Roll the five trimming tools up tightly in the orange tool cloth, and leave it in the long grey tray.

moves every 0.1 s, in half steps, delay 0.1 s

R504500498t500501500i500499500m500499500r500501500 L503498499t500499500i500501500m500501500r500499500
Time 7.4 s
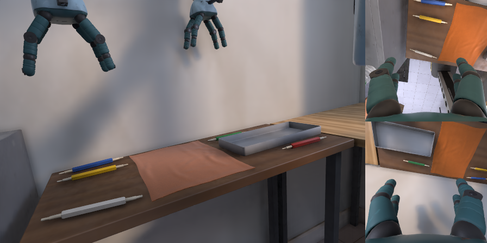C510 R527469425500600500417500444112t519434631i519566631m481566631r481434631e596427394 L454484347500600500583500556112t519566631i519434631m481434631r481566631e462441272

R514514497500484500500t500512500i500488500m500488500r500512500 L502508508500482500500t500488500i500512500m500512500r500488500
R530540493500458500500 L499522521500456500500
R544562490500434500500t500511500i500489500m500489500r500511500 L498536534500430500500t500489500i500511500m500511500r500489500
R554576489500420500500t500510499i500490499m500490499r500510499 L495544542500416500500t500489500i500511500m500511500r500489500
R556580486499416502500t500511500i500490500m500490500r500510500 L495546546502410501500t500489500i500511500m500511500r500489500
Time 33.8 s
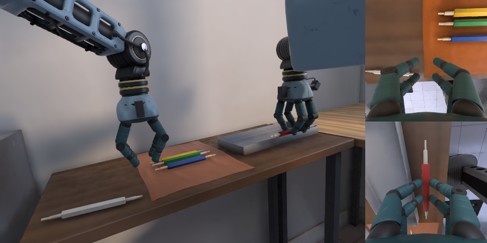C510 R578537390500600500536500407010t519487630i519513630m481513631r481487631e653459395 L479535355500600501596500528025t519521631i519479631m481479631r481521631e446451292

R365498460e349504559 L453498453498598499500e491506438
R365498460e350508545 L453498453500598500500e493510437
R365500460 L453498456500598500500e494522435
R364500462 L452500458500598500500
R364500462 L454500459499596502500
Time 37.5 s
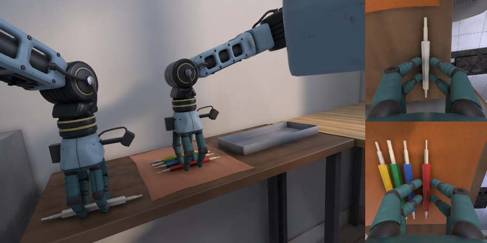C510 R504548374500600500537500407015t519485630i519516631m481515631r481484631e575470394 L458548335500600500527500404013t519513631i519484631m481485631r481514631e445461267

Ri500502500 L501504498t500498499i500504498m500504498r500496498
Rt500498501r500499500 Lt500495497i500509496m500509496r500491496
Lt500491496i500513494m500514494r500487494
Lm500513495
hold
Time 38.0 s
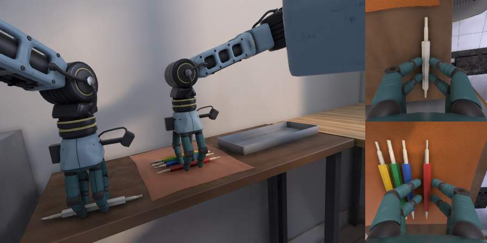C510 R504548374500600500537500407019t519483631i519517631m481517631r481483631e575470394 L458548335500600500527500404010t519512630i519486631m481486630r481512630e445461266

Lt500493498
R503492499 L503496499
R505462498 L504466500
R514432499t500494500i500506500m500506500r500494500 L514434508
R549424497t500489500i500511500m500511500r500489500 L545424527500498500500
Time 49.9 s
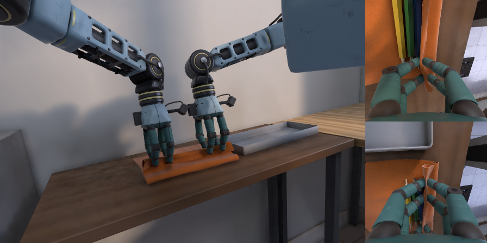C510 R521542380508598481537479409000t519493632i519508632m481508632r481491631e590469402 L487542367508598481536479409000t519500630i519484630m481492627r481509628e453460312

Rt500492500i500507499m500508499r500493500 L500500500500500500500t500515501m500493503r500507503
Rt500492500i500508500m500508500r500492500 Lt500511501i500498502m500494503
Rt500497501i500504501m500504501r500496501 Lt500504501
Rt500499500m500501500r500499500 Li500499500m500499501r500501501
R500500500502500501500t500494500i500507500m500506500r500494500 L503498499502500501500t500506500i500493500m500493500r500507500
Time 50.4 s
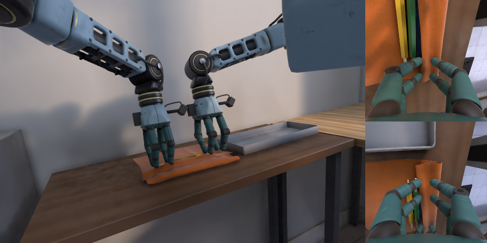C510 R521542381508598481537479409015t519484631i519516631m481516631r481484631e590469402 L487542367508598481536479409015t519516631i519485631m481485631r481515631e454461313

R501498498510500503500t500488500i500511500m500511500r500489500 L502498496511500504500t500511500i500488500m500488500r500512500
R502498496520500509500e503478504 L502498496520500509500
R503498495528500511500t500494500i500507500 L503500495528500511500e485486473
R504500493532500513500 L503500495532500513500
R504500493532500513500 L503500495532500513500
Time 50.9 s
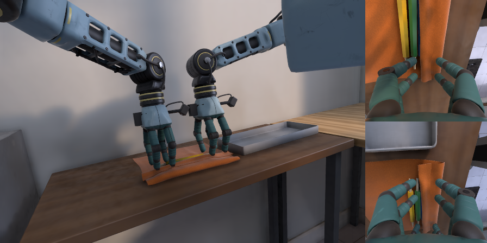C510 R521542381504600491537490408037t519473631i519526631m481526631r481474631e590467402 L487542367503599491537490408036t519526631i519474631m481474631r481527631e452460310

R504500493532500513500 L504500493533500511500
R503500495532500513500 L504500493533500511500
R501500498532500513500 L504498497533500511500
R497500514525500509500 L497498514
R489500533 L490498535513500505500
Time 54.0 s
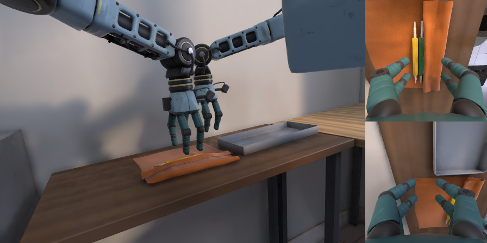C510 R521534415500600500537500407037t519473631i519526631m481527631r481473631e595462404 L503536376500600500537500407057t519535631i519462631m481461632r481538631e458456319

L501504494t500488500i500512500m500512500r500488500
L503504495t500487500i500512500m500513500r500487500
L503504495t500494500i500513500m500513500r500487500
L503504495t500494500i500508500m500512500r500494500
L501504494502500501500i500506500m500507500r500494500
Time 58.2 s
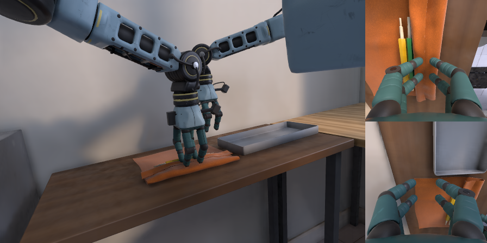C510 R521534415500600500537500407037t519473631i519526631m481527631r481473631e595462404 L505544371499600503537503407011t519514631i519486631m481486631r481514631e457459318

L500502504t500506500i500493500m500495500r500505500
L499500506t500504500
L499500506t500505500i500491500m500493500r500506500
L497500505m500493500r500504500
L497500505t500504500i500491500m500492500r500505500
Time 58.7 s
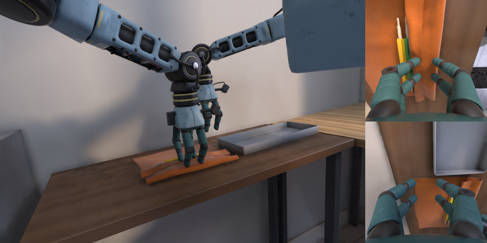C510 R521534415500600500537500407037t519473631i519526631m481527631r481473631e595462404 L505544372499600503537503407024t519520631i519480631m481481631r481519631e458459319

L497500505i500497500m500493500
L499498506t500505500i500498500m500493500r500505500
L499498506498500499500m500498500
L499498506t500505500i500497500m500498500r500505500
L499500506
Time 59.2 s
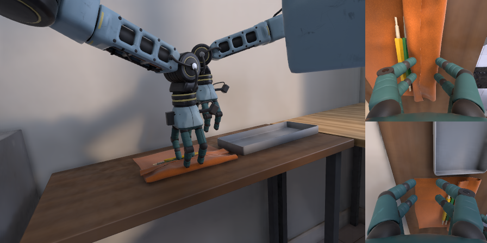C510 R521534415500600500537500407037t519473631i519526631m481527631r481473631e595462404 L504544373499600503537503407036t519526631i519474631m481472631r481525631e458459319

L499500506
Li500499500
L499498502
hold
hold
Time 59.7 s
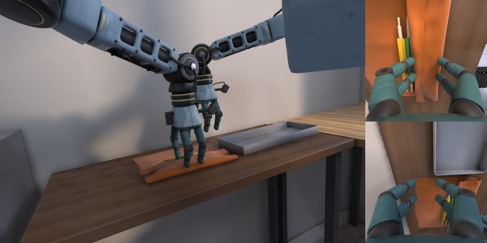C510 R521534415500600500537500407037t519473631i519526631m481527631r481473631e595462404 L504545374499600502537502407042t519529631i519471631m481471631r481529631e458460320

hold
hold
hold
L501498498
L501496498
L501494498
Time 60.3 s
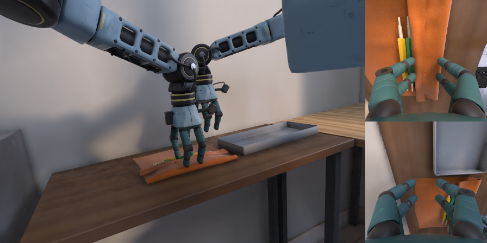C510 R521534415500600500537500407037t519473631i519526631m481527631r481473631e595462404 L504544375499600502537502407042t519529631i519471631m481471631r481529631e458460320

L500494500
L500494500498500499500
L500494500
L502494501
L503494499
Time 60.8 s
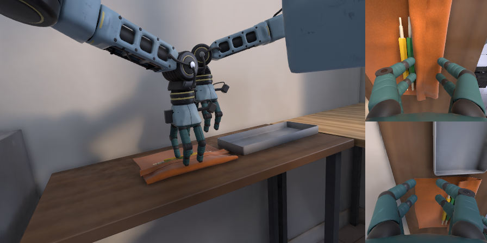C510 R521534415500600500537500407037t519473631i519526631m481527631r481473631e595462404 L503543375499600501537502407042t519529631i519471631m481471631r481529631e458459320

L501494498
L501494498
L500494500
L500494500498500499500
L500494500
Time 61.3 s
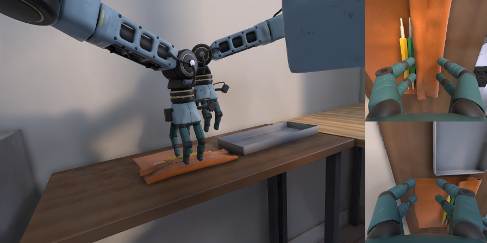C510 R521534415500600500537500407037t519473631i519526631m481527631r481473631e595462404 L504543375500600501537501407042t519529631i519471631m481471631r481529631e458459320

L499492502t500506500i500494500m500494500r500506500
Lt500518500i500482500m500482500r500518500
L498494504t500528500i500472500m500472500r500529500
L499494506i500476500r500524500
L498496508
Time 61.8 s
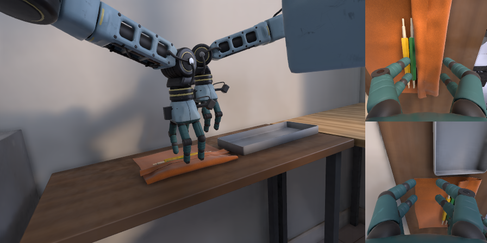C510 R521534415500600500537500407037t519473631i519526631m481527631r481473631e595462404 L503541375500600500537500407072t519545632i519457632m481457632r481543632e458459320

L497496510
L497498510
L497498510
L497502510m500499500
L499512506
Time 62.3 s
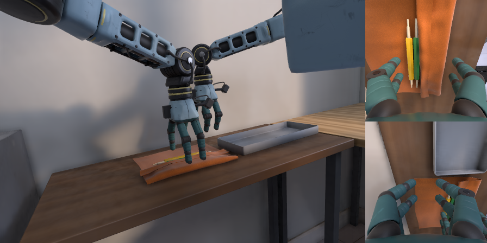C510 R521534415500600500537500407037t519473631i519526631m481527631r481473631e595462404 L502541378500600500537500407099t519558631i519442631m481443631r481557631e459459320

L498524504
L500534500
L501536498t500499500
L503528495500500500500t500496501i500506501m500506501r500495501
L503516495t500495500i500504500m500504500r500496500
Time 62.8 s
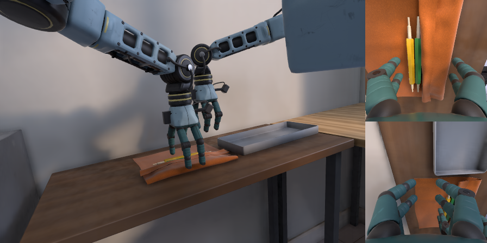C510 R521534415500600500537500407037t519473631i519526631m481527631r481473631e595462404 L502545379500600500537500407099t519558631i519442631m481442631r481558631e460461322

L502506492i500504500m500504500
L503500490t500497499i500503499m500503499r500497499
L503500490t500497500i500503500m500504500r500497500
L503498490m500503500
L505500491t500492501i500510501m500510501r500490501
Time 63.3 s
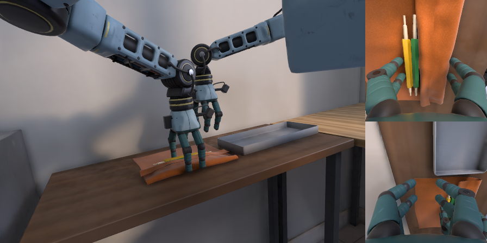C510 R521534415500600500537500407037t519473631i519526631m481527631r481473631e595462404 L502547377500600500537500407088t519552631i519448631m481448631r481552631e460462321

L505498491t500488501i500517501m500517501r500483501
L505500491t500488500i500518500m500518500r500482500
L503498490t500489499i500516499m500516499r500484499
L503500490t500488498i500516497m500516497r500484497
L503500490t500490498
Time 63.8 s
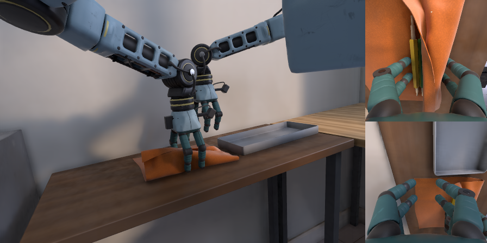C510 R521534415500600500537500407037t519473631i519526631m481527631r481473631e595462404 L503547376500600500537500407057t519538632i519465632m481464632r481537632e459462321

L503502490t500494499i500507498m500508498r500492498
L503502490t500498500i500502499m500503499r500498499e503494504
L503502490t500502501i500498500m500499500r500503500e500494500
L503502490t500500501i500501500m500501500r500501500
L503500490
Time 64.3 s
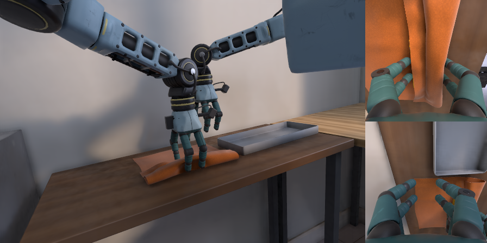C510 R521534415500600500537500407037t519473631i519526631m481527631r481473631e595462404 L504547375500600500537500407057t519536631i519463631m481463631r481536631e459461321

L503500490t500496500i500505500m500505500r500495500
L505498491t500492499i500512499m500512499r500488499
L505500491t500488498i500518497m500518497r500482497
L504500493t500488498i500519497m500519497r500481497
Lt500488498i500520497m500520497
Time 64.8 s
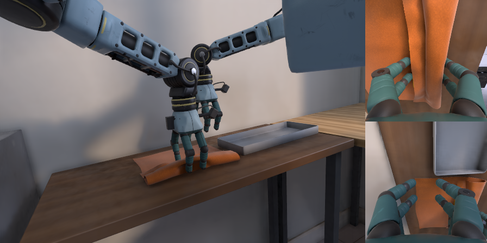C510 R521534415500600500537500407037t519473631i519526631m481527631r481473631e595462404 L504547373500600500537500407055t519535631i519464631m481464631r481534631e459461320

Lt500491499i500516498m500516498r500487498
Lt500495500i500511499m500511499r500492499
R500500500 Lt500500501i500503500m500502500r500499500
Lt500500501i500501501m500500501r500500501
hold
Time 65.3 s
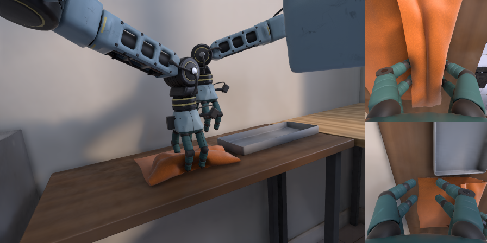C510 R521534415500600500537500407037t519473631i519526631m481527631r481473631e595462404 L504547373500600500537500407038t519528631i519473630m481474630r481526630e459461320

hold
hold
Lt500499500m500501500
hold
hold
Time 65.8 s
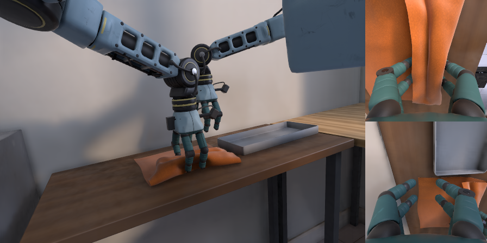C510 R521534415500600500537500407037t519473631i519526631m481527631r481473631e595462404 L504547373500600500537500407040t519528631i519472631m481472631r481527631e459461320

hold
Lr500499500
hold
Lt500499500
Li500501500
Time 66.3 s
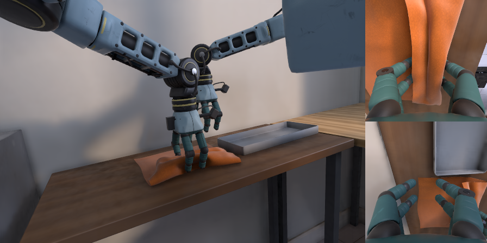C510 R521534415500600500537500407037t519473631i519526631m481527631r481473631e595462404 L504547373500600500537500407040t519528631i519472631m481472631r481526631e459461320

Lm500501500
hold
hold
Li500502500
hold
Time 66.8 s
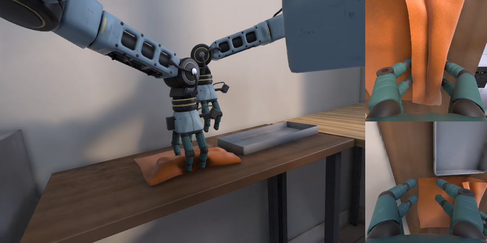C510 R521534415500600500537500407037t519473631i519526631m481527631r481473631e595462404 L504547373500600500537500407039t519527631i519472631m481473631r481526631e459461320

Lm500501500
Lt500499500
hold
Lr500499500
hold
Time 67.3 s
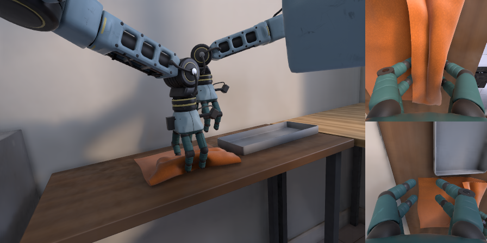C510 R521534415500600500537500407037t519473631i519526631m481527631r481473631e595462404 L504547373500600500537500407038t519527631i519473631m481473631r481526631e459461320

hold
Lm500501500
hold
hold
hold
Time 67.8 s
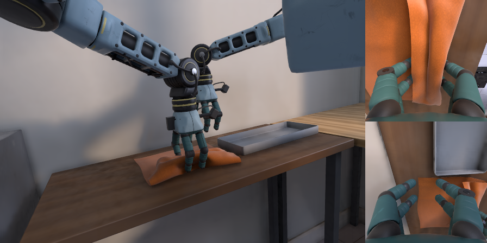C510 R521534415500600500537500407037t519473631i519526631m481527631r481473631e595462404 L504548373500600500537500407037t519527631i519473631m481474631r481526631e459461320

hold
hold
Lt500499500
hold
hold
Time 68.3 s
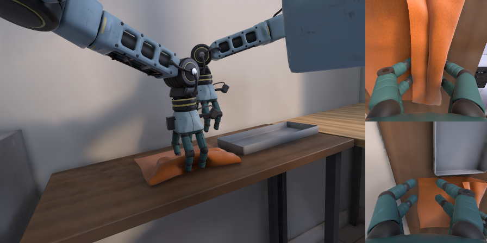C510 R521534415500600500537500407037t519473631i519526631m481527631r481473631e595462404 L504548373500600500537500407037t519527631i519473631m481474631r481526631e459461320

Lr500499500
hold
hold
hold
hold
hold
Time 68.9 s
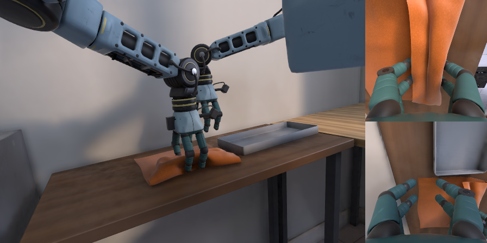C510 R521534415500600500537500407037t519473631i519526631m481527631r481473631e595462404 L504548373500600500537500407037t519526631i519473631m481474631r481526631e459461320

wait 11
L502500496
L503500495t500502500i500499500m500498500r500502500
L502500492t500505500i500496500m500495500r500505500
L502498492t500506500i500494500m500494500r500507500
hold
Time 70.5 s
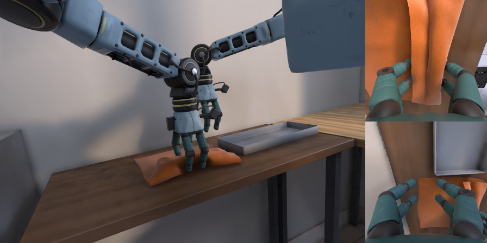C510 R521534415500600500537500407037t519473631i519526631m481527631r481473631e595462404 L505548372500600500537500407040t519528631i519472631m481472631r481527631e459461320

Lt500505500i500494500m500495500r500505500
Lt500504500m500496500r500504500
L502500501t500505500i500495500m500494500r500505500
L501500503t500504500i500496500r500505500
L500500504t500505500i500495500m500494500r500506500
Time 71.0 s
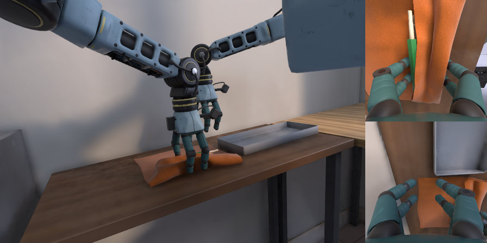C510 R521534415500600500537500407037t519473631i519526631m481527631r481473631e595462404 L505547372500600500537500407054t519535631i519465631m481465631r481535631e458461320

L498498504t500504500i500495500r500505500
L498494504
L498476504
L498456504t500494500i500506500m500506500r500494500
L494438506t500488500i500511500m500512500r500488500
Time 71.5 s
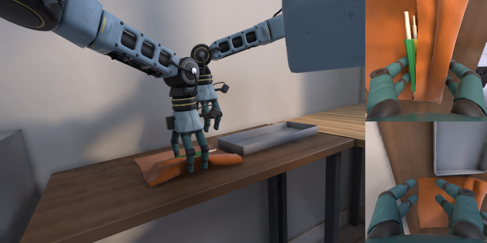C510 R521534415500600500537500407037t519473631i519526631m481527631r481473631e595462404 L504547373500600500537500407065t519541631i519459631m481460631r481541631e459460320

L485432515t500488500i500511500r500488500
L463448534t500499500i500502500m500502500r500498500
R499500497 L440468556t500495499i500509499m500509499r500491499
R483502498 L422488571t500490498i500516497m500515497r500485497
R466504495 L414496578t500498500i500503500m500503500r500498500
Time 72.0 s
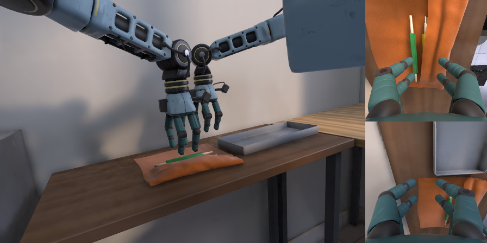C510 R521534415500600500537500407037t519473631i519526631m481527631r481473631e595462404 L500536377500600500537500407046t519531631i519469631m481469631r481531631e457456318

R451506494 L410500581t500494499i500508498m500508498r500493499
R445506493 L407500582t500503501i500495501m500495501r500505501
R442506493 L407502582r500503501
R447506494 L414502578
R462504495 L437502557t500501500
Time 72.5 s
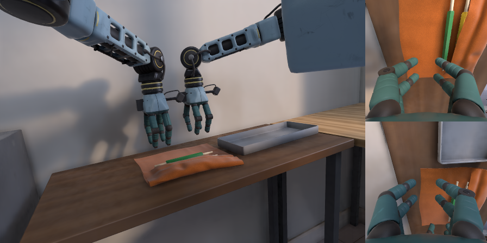C510 R512536414500600500537500407037t519473631i519526631m481527631r481473631e586464401 L482536393501600499537499407034t519526631i519476631m481476630r481524630e461460323

R478502495 Li500499500
hold
hold
hold
hold
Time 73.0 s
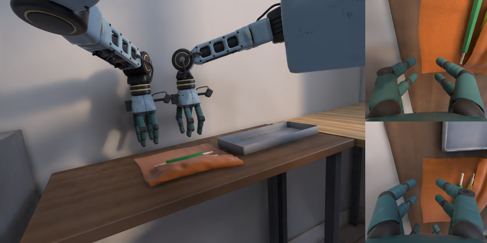C510 R507536413500600500537500407037t519473631i519526631m481527631r481473631e581465398 L474537400501600500537500407037t519527631i519473631m481474631r481526631e464462326

R520498504 L512498491t500506500i500494500m500494500r500506500
R541496509 L521498482t500518500i500482500m500482500r500518500
R557492513 L530496475t500518500i500482500m500482500r500519500
R561492513 L533496473m500486500r500514500
R547494510 L532496470e490488492
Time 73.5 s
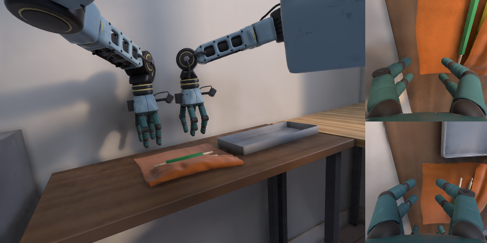C510 R511536415500600500537500407037t519473631i519526631m481527631r481473631e586464401 L476537398500600500537500407063t519541631i519461631m481461631r481539631e463461325

L532498470t500505500i500494500m500494500r500506500
L531498469t500516500i500484500m500484500r500516500
L532500470t500519500i500480500m500480500r500520500
L532500470
L532500470
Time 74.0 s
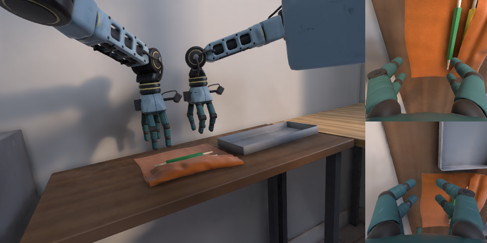C510 R517535416500600500537500407037t519473631i519526631m481527631r481473631e591463403 L482536393500600501537501407099t519558631i519443632m481444632r481556632e461459323

L532500470
L532500470
L532500470
L532500470
L532500470
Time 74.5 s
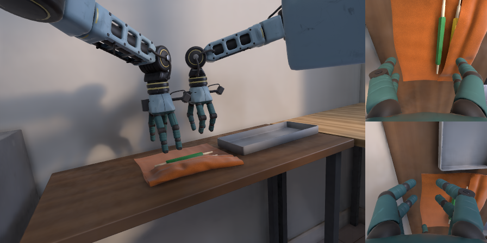C510 R517535416500600500537500407037t519473631i519526631m481527631r481473631e591463403 L489536388500600501537501407112t519565631i519435631m481434631r481565631e459458321

L532502470
L532502470
L532502470
L532500470
L532500470
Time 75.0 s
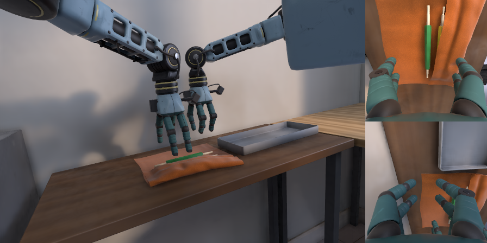C510 R517535416500600500537500407037t519473631i519526631m481527631r481473631e591463403 L495537382500600500537500407112t519565631i519434631m481434631r481565631e458457319

L532500470
L532502470e502492501
L532502470
L531502472
L523500478
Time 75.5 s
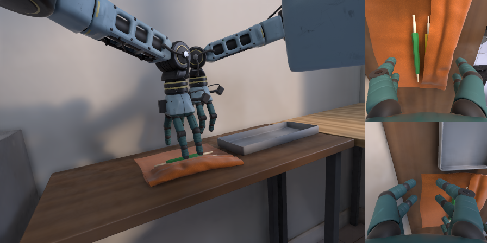C510 R517535416500600500537500407037t519473631i519526631m481527631r481473631e591463403 L501537377500600501537501407112t519565631i519434631m481434631r481565631e458456319

hold
hold
hold
hold
L499522502t500497501i500503501m500503501r500497501
L498542504t500493502i500510503m500510503r500491503
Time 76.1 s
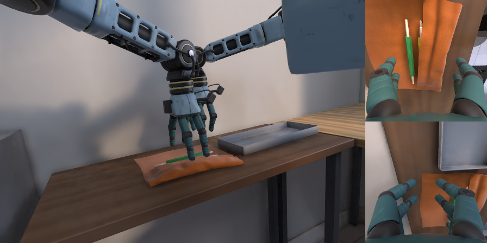C510 R517535416500600500537500407037t519473631i519526631m481527631r481473631e591463403 L504537374500600500537500407112t519565631i519434631m481434631r481565631e458456319

L498558504t500498501i500503501m500503501r500497501
L499556502t500495501i500508502m500508502r500492502
L501540498t500502499i500497499m500497499r500503499
L503520495t500498501i500503501m500503501r500497501
L504508493t500494501i500510502m500510502r500491502
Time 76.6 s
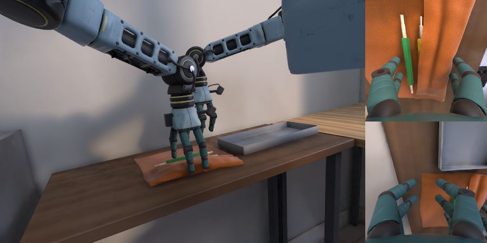C510 R517535416500600500537500407037t519473631i519526631m481527631r481473631e591463403 L503546375500600500537500407102t519559633i519441633m481441633r481559633e459460321

L505502491t500489502i500516503m500516503r500484503
L505500491i500514502m500514502
L503498490t500494500i500510500m500510500r500490500
L503500490t500496500i500507500m500507500r500493500
L503500490t500496499i500506499m500506499r500494499
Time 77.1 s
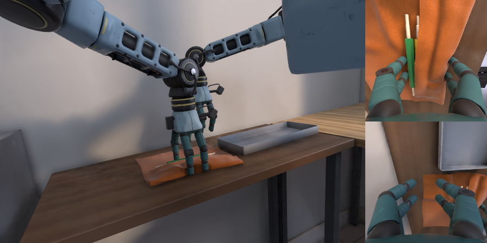C510 R517535416500600500537500407037t519473631i519526631m481527631r481473631e591463403 L504547374500600500537500407079t519550634i519455635m481454635r481546636e459461320

L503500490t500496499i500505499m500506499r500494499
L505500491t500496499i500505499m500507499r500493499
L505498491t500495499i500507498m500508498r500491498
L505498491t500494499i500508498m500510498r500490498
L504498489t500493499i500510498m500511498r500488498
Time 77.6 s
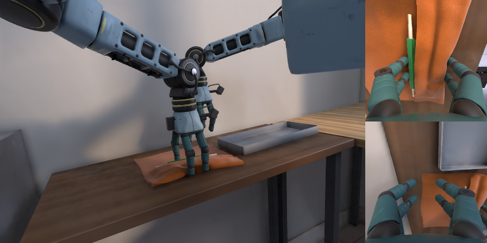C510 R517535416500600500537500407037t519473631i519526631m481527631r481473631e591463403 L504548373500600500537500407072t519546633i519458634m481456634r481544634e459461320

Lt500489498i500512497m500512497r500487497
L503500490t500488498i500511497m500512497r500488497
L505500491i500509498m500510498r500490498
L505500491t500495500i500505499m500507499r500494499
L505502491t500498500i500501499m500502499r500499499
